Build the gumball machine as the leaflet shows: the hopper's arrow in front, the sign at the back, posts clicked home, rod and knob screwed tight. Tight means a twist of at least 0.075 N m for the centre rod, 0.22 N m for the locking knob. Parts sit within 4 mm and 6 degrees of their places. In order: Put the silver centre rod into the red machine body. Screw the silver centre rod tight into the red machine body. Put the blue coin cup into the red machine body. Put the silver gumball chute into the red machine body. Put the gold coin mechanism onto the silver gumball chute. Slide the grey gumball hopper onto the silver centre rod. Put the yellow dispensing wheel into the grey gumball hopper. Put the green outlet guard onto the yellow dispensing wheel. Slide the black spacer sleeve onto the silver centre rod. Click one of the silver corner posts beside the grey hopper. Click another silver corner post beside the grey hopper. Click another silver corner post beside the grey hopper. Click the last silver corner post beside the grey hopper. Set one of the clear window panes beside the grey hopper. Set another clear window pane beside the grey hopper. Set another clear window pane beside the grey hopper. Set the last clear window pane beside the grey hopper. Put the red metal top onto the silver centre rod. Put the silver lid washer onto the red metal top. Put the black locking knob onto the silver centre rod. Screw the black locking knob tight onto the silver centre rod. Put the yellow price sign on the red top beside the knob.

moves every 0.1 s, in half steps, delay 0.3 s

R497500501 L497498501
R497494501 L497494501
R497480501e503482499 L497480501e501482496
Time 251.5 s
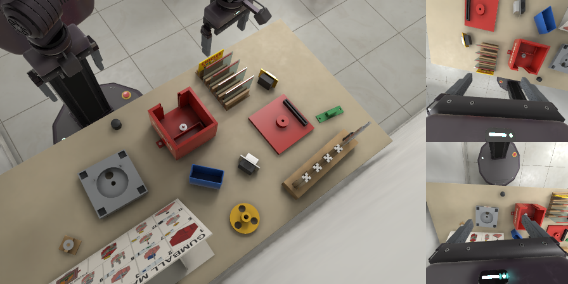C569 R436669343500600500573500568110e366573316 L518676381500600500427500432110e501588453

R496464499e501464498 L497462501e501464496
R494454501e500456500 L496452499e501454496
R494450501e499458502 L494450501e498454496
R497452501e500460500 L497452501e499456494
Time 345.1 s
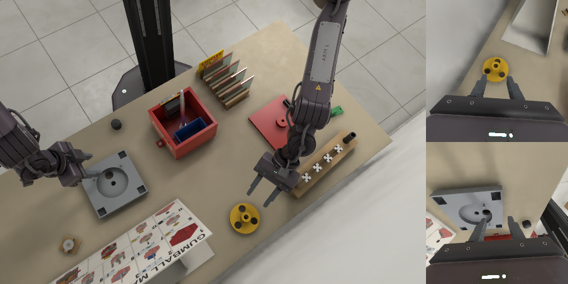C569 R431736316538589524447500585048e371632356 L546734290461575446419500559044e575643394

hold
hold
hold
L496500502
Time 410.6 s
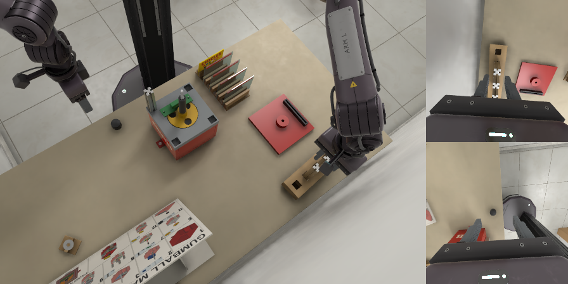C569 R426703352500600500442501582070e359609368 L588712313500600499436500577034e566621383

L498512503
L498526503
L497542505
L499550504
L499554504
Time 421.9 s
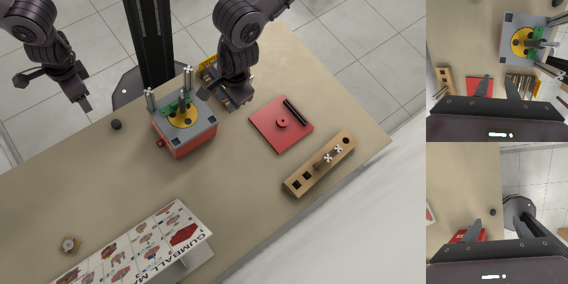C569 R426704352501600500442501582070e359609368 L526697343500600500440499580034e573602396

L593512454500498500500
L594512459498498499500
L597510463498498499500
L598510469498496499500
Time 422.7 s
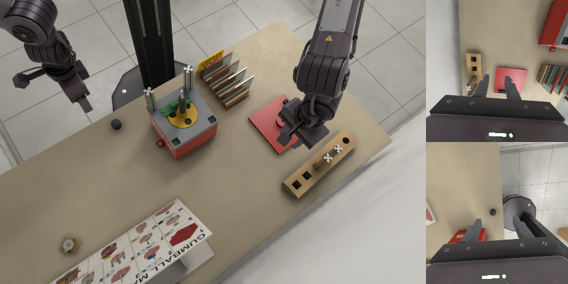C569 R426704352500600500442501582070e359609368 L569702324500600500437500578034e574609394

L589522492e479544467
L555528496e483540474
L520532499e491536482
L503520502499498497500e493524488
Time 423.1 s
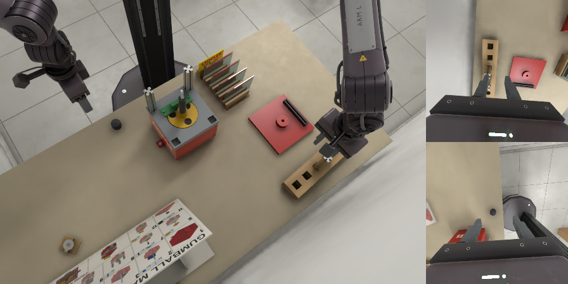C569 R426703352500600500442501582070e359609368 L591706320499600501436499577034e572616389

hold
hold
hold
hold
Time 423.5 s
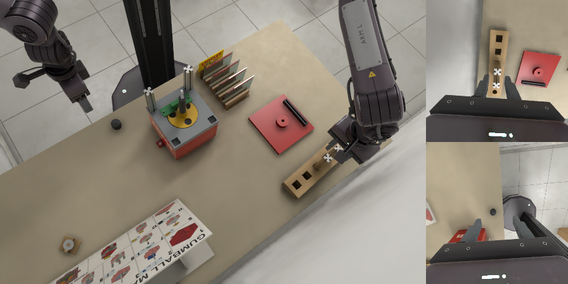C569 R426704352500600500442500582070e359609368 L597712320500600500436500577034e571621388

hold
L497498505
hold
L497496505
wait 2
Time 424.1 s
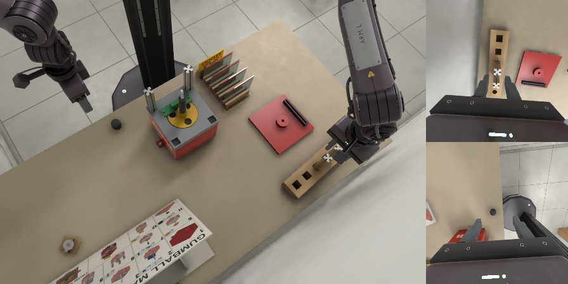C569 R426704352500600500442500582070e359609368 L597712320500600500436500577034e571621388

hold
L498512503
L498526503
L498540503500498500500
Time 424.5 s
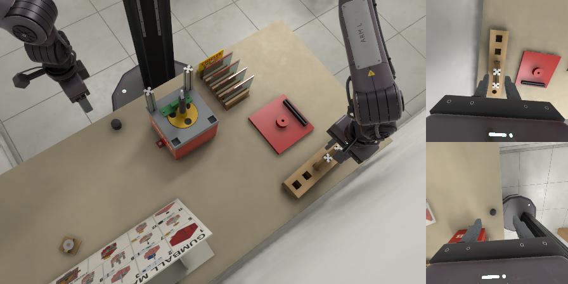C569 R426703352500600500442500582070e359609368 L596712320500600500436500577034e572621388

L498552503
L498554503e487546484
L495548504e483544489
L498536503
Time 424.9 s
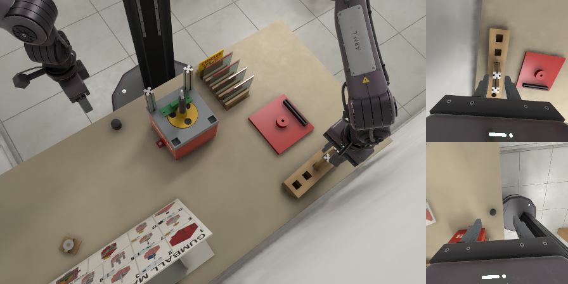C569 R426703352500600500442501582070e359609368 L596720320500600500435500576034e570626387

L498522503
L497510505
L498500503
hold
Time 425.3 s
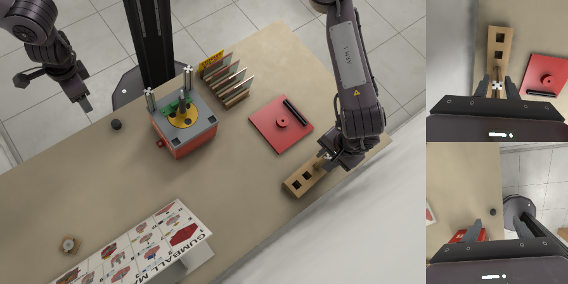C569 R426704352500600500442501582070e359609368 L596729320500600501435500576034e569633385

L497498505500500500466
hold
hold
hold
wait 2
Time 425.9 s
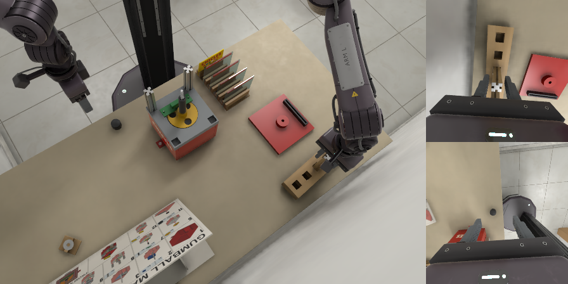C569 R426704352500600500442500582070e359609368 L596730320500600500435500576034e569633385

hold
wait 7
L498482506
L497466505
L489454505
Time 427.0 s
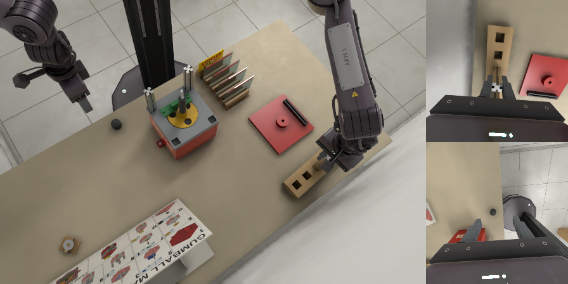C569 R426704352500600500442500582070e359609368 L596730320500600500435500576019e569633385

L476450508
L442454512
L413460512500500500500
L398466512500502500500e510472514
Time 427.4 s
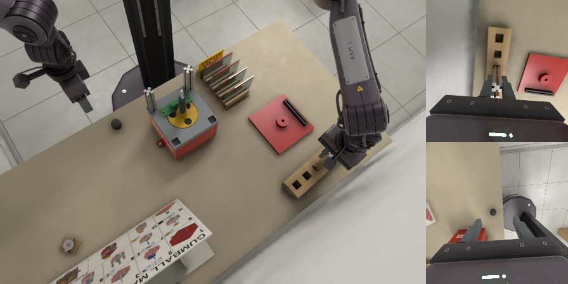C569 R427704352500600500442500582070e359609368 L595722320500600500435500576019e572627388

L395470514
L393472513500502500500
L396474512500504500500
L397474511e481480482
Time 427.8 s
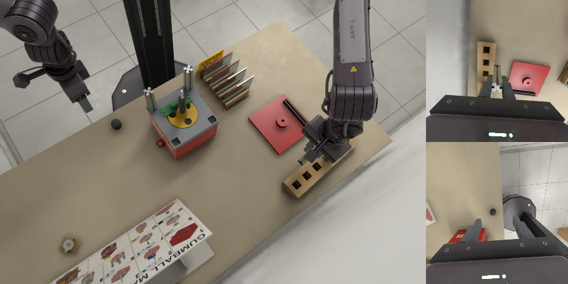C569 R426703352500600500442500582070e359609368 L576714322500600500436500577019e576620393

L396474512501504503500e474472478
L396474512e471474476
L394474511500502500500e462474470
L396474512500504500500e458472469
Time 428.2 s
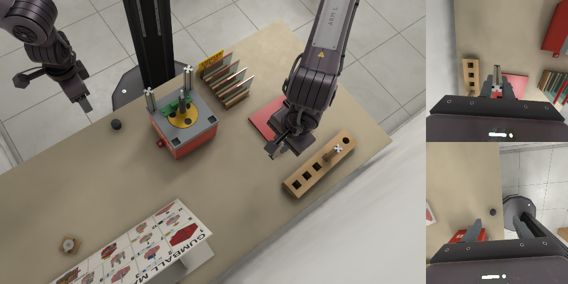C569 R426703352500600500442500582070e359609368 L553709324501600500437501578019e573616391

L396474512e456480468
L396474512502502501500e449474468
L397474513500504500500e443476467
L398474512e442482468
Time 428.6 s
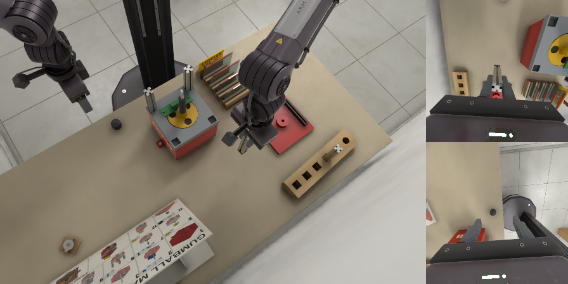C569 R426704352500600500442500582070e359609368 L529703326500600500439500580019e565610385

L397476511e435476471
L400482513502502501500e430478472
L407488513e437492475
L437502508e456506480
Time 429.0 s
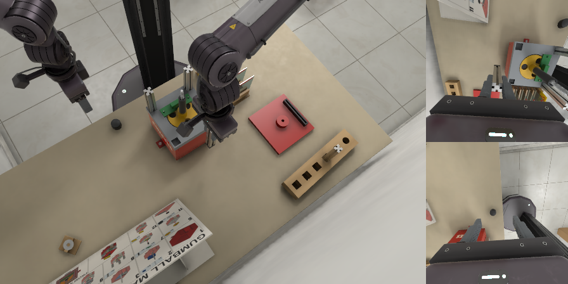C569 R426704352500600500442501582070e359609368 L506698328501600500441500581019e552604379

L468516505e476512486
L491514503
hold
hold
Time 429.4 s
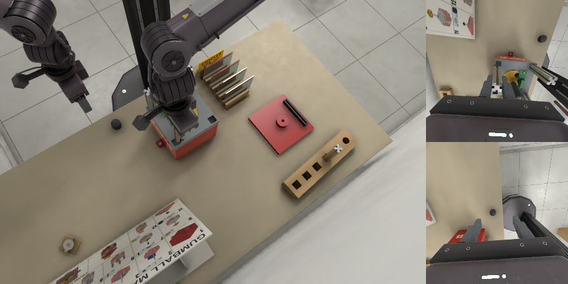C569 R426704352501600500442501582070e359609368 L489697329500600501442500581019e542604374

hold
hold
hold
L503500502
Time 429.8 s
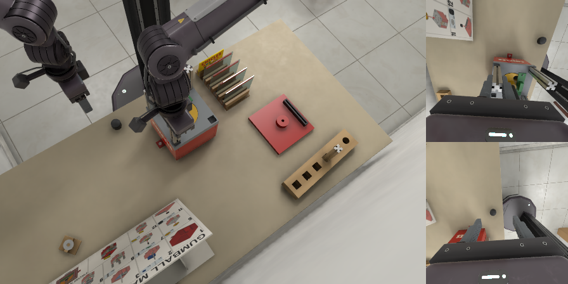C569 R426704352501600500442501582070e359609368 L488698329500600501441500581019e542604374

L506500502
hold
hold
hold
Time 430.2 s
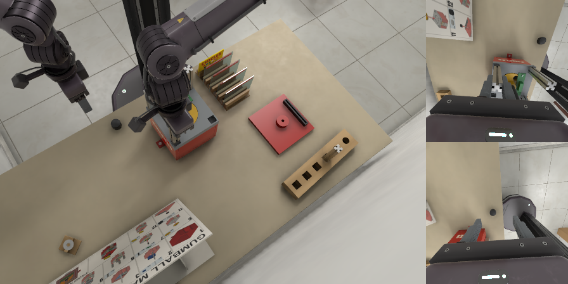C569 R426704352501600500442501582070e359609368 L488699329500600501442500581019e542604374

L499506502498502499500
L499514502
L501516503
L502516501499500502500
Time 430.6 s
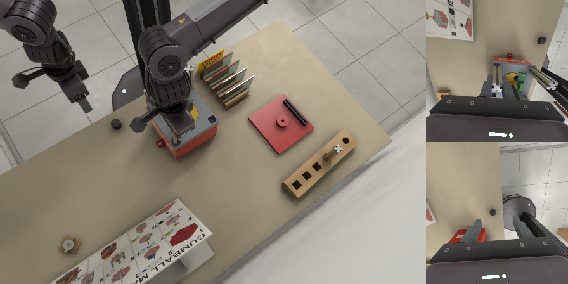C569 R426704352501600500442501582070e359609368 L488699329501600500442500581019e542605374

L502514501
L501512503
L501508503
hold
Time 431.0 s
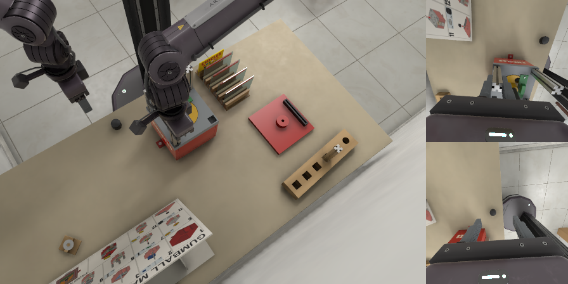C569 R426704352501600500442501582070e359609368 L488703329500600500442500582019e542607373

hold
L502508504
L502514504
L503520502
L503526502
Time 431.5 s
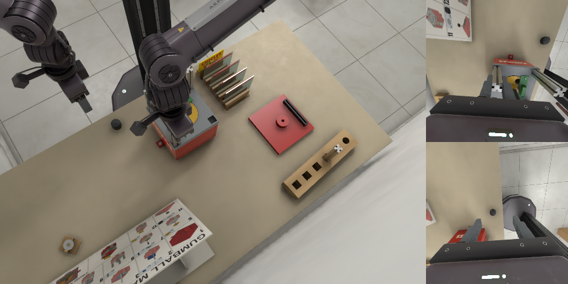C569 R426704352501600500442501582070e359609368 L488704329500600500442500582019e542607373

L503528502
hold
L501526503
hold
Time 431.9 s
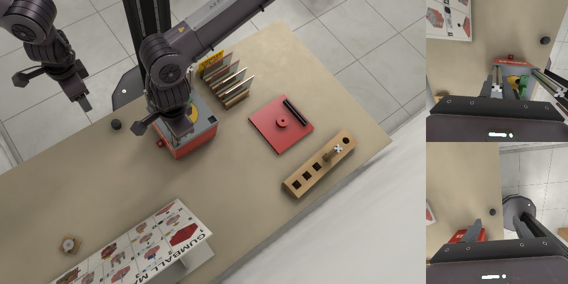C569 R426703352501600499442501582070e359609368 L488704329500600499442500582019e542608373

L501524503
L501516503
L501508503
L501500503
L501494503
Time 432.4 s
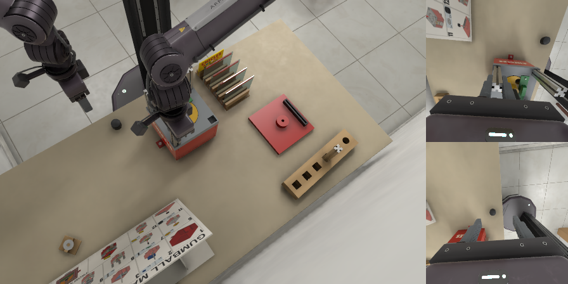C569 R426704352501600500442501582070e359609368 L488704329500600500442500582019e542608373

L501492503
hold
hold
hold
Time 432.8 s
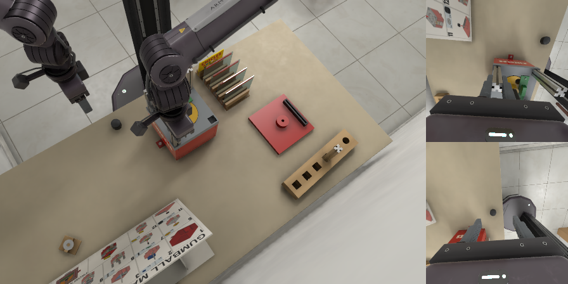C569 R426704351501600500442500582070e359609368 L488704329500600500442500582019e542608373

L501498503
L501502503502500501511
hold
hold
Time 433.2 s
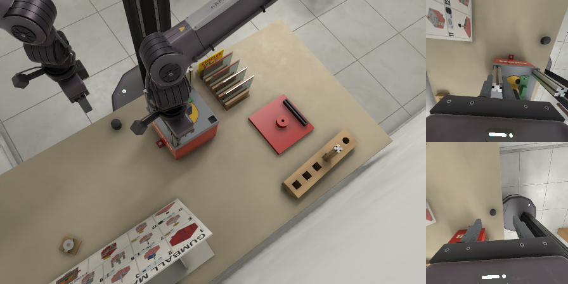C569 R426703352501600500442501582070e359609368 L488704329500600499442501582019e543608373

hold
hold
hold
hold
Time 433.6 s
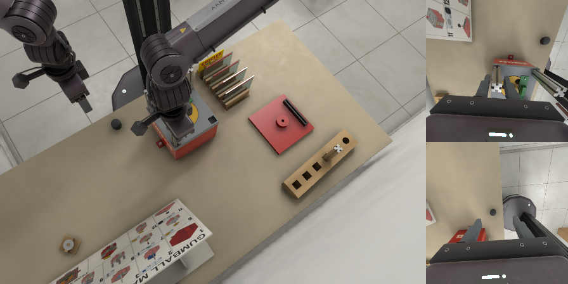C569 R426704351501600500442501582070e359609368 L488704329500600500442500582030e543608373

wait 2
L501486503
L501470503500500500504
L503454502e496470509
L512448503e502472511
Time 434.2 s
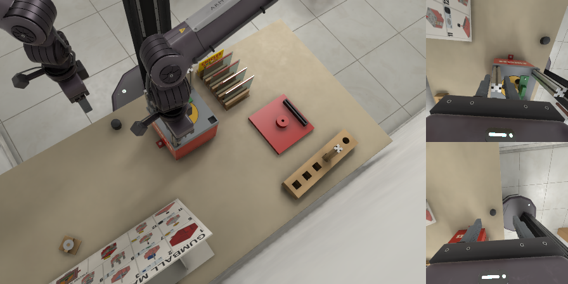C569 R426704351501600500442501582070e359609368 L488704329500600500442500582030e542607373

L547464502e527480518
L585486502
L605500501500498500500
L607506502
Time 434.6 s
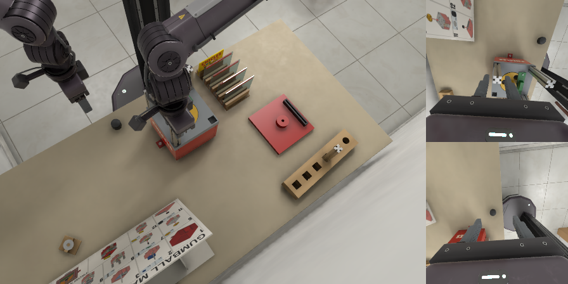C569 R426704352501600500442501582070e359609368 L490694329500600500442500582034e546602377

L605510501500498500500
L604510499500498500500e547504531
L604510499500498500500
L605510501500496500500
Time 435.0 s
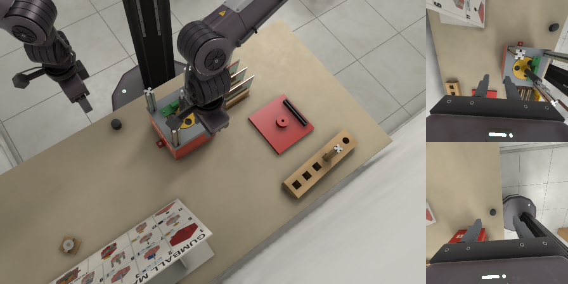C569 R426704351501600500442501582070e359609368 L513695329500600500441500581034e560602384

L605512501
L605512501499498497500
L605512501499498497500e522504522
L604510499500496500500
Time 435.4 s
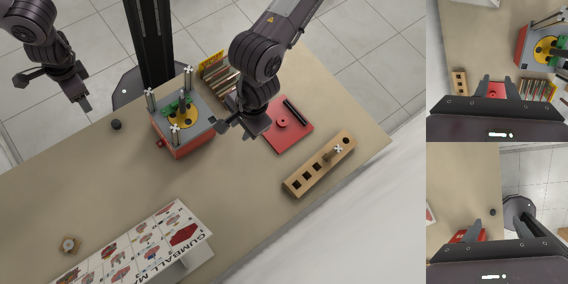C569 R426704352501600500442501582070e359609368 L536697328499600500440499580034e570604392

L602510498
L604512499500498500500
L604510499498496499500e514526504
L603510501
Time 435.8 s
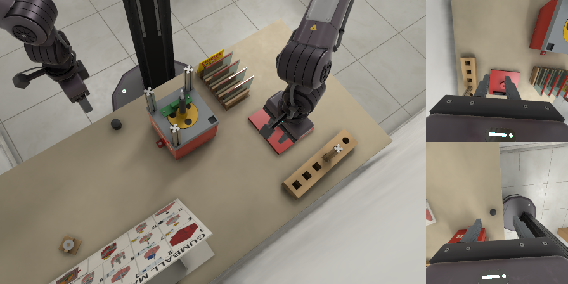C569 R426704352501600500442501582070e359609368 L560700328500600500438500578034e576606397

L603512501
L602514498500498500500e495530482
L597518499
L588524501499498497500
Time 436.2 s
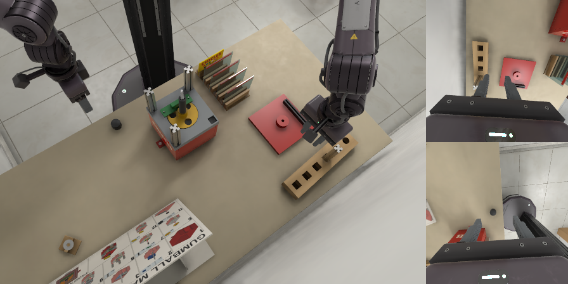C569 R426703352500600500442501582070e359609368 L583703328500600500436500577034e578611399

L555528501e486542471
L521530502e491536482
L502518504
L498502503
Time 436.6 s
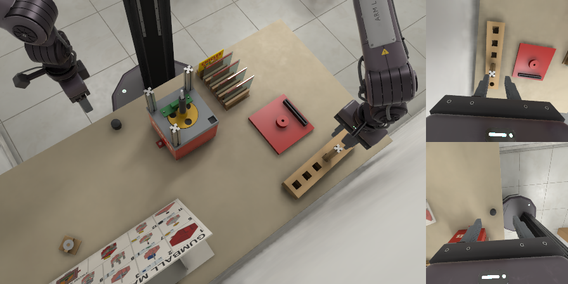C569 R427703352500600500442501582070e359609368 L604708327500600500435500576034e577618395

L496496502500500500500
hold
hold
hold
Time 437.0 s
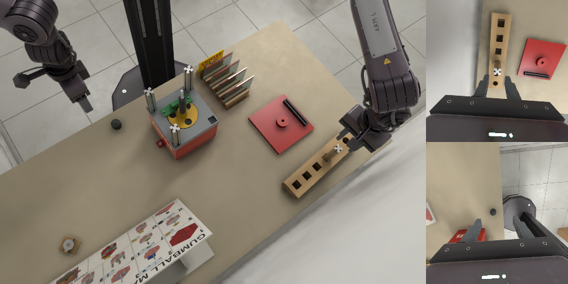C569 R426703352500600500442501582070e359609368 L605711327500600500435500576034e577620394

hold
hold
L495496504
hold
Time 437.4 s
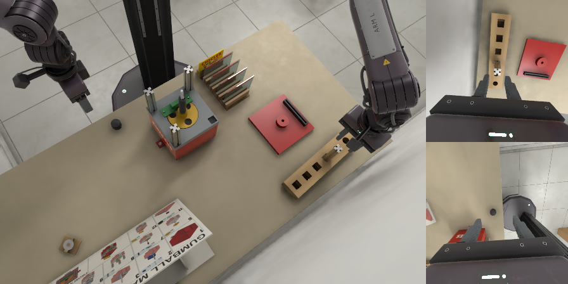C569 R427704352500600500442500582070e359609368 L605712327500600500436500576034e577620394

hold
hold
L498512503
L498526503
L498540503500498500500
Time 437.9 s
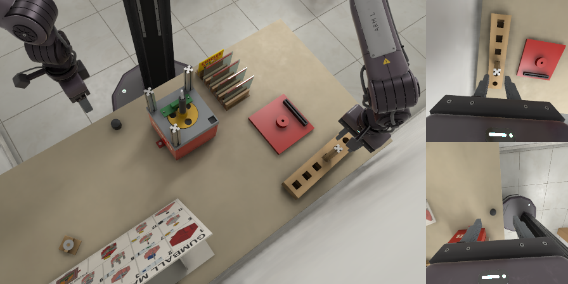C569 R426703352500600500442500582070e359609368 L605711327500600500435500576034e577620394

L498552503
L498554503
L496548502
L496534502e487536487
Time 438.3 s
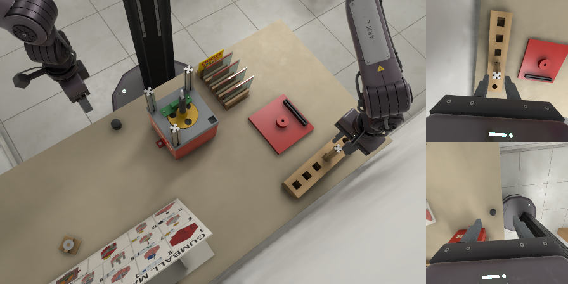C569 R426703352500600500442501582070e359609368 L605720327500600500435500576034e576625393

L498522503e487530491
L499512504
L498502503
hold
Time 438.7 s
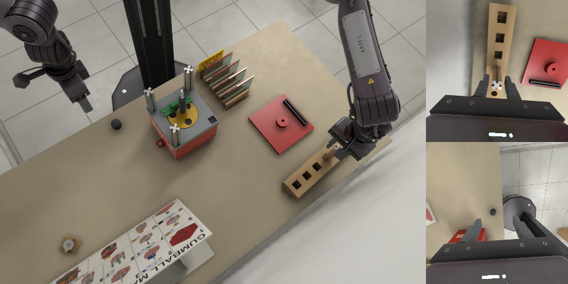C569 R426703351500600500442501582070e359609368 L605729327500600500435500576034e575631391

L498496503498500499466
hold
hold
hold
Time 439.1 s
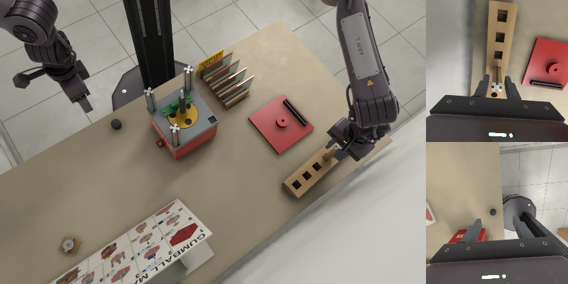C569 R426704352500600500442500582070e359609368 L605730327500600500435500576034e575632391

hold
hold
hold
hold
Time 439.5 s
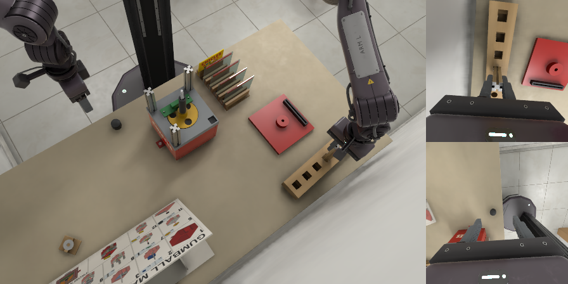C569 R426703352500600500442500582070e359609368 L605730327500600500435500576019e575632391

L498484503
L495468504
L489454505
L477448509
L447450515
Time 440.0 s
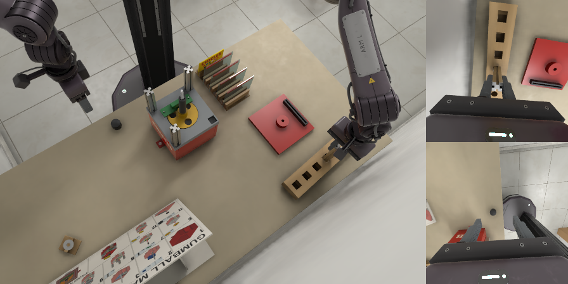C569 R427704351500600500442500582070e359609368 L605727327500600499435501576019e576630392

L418458522502502501500
L404464525
L400466524500502500500
L400468524500504500500
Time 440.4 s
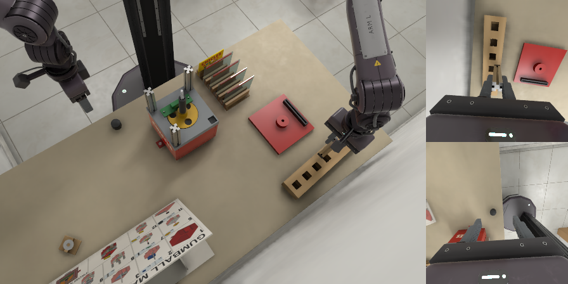C569 R427703352500600500442500582070e359609368 L594717330500600500435501576019e581623400

L400470524e499476504
L400472524501504503500e492468494
L400472524e489474491
L401470526500504500500e484470484
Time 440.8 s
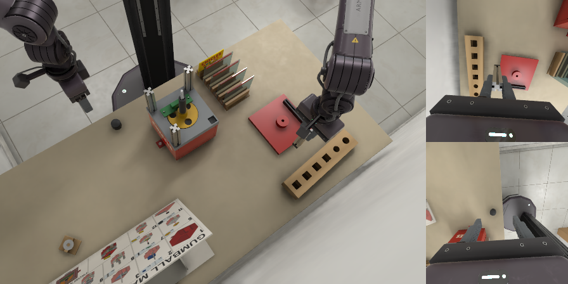C569 R426703352500600500442500582070e359609368 L572710334501600499437501578019e584619405

L401470526500504500500e482472481
L400472524502504501500e479476477
L400472524502504501500e471468471
L400472524500504500500e466468468
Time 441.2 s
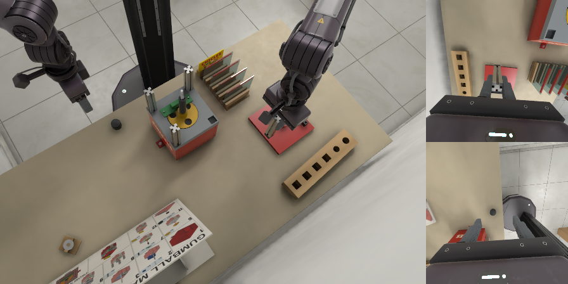C569 R426703352500600500442500582070e359609368 L550704339500600499439501579019e582612403

L401472523e466472468
L402476524501502503500e457468464
L411486522502502501500e457474464
L438502517500502500500e467492471
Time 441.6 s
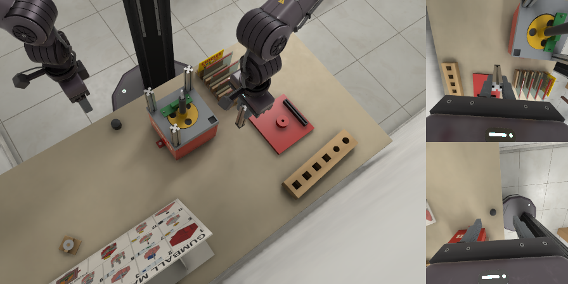C569 R426704352500600500442500582070e359609368 L528698344501600499441501581019e575606397

L469516511
L489512505
L501504503
hold
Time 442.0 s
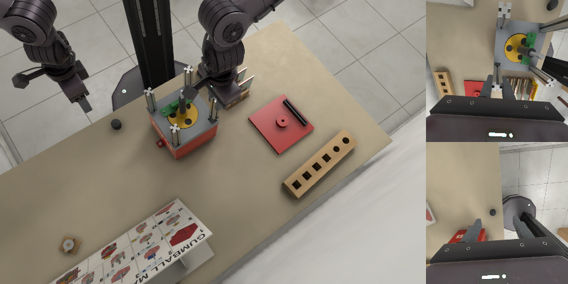C569 R426704352501600500442501582070e359609368 L513698347500600500442500582019e568603391

hold
hold
hold
L502498501
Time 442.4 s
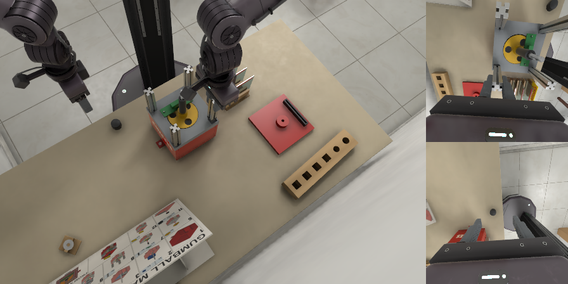C569 R426704352501600500442501582070e359609368 L513699347500600500442500582019e568603391

L504498501
hold
hold
hold
L501508503
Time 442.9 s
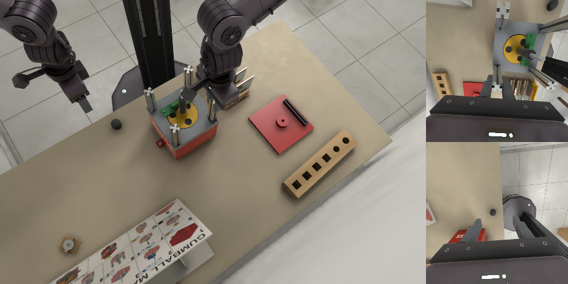C569 R426704352501600500442501582070e359609368 L514698347500600500442500582019e568603391

L501516503
L502516501
L502514501
L501514503
L501514503
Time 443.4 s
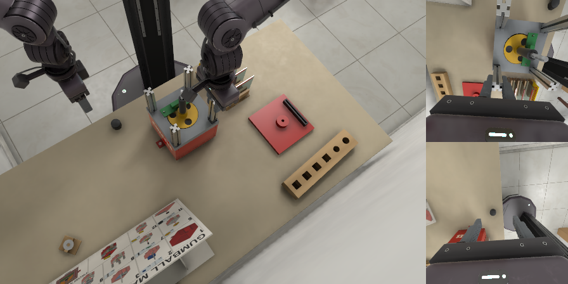C569 R426704352501600500442501582070e359609368 L514701347500600500442500582019e568605390

L501508503
hold
hold
L499508502
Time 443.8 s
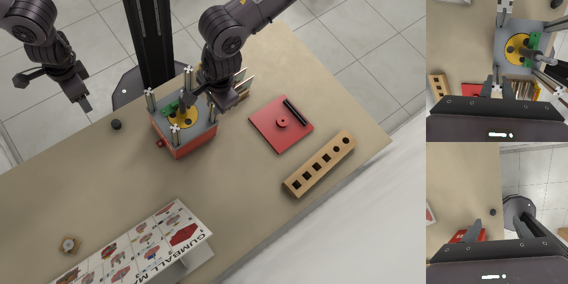C569 R426704352501600500442501582070e359609368 L514704347500600500442500582019e568606389

L499516502
L501522503
L501526503
L499526504
